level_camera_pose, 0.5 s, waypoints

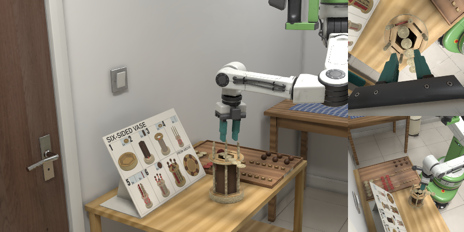R 172 539 1560, -7 100 3, 95 5 32, 35. Base. Camera 774, -1 28 96, 100 3 0
R543635640493600503595505532035 B500500500

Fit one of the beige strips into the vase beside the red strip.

R546635633474595517597525505029
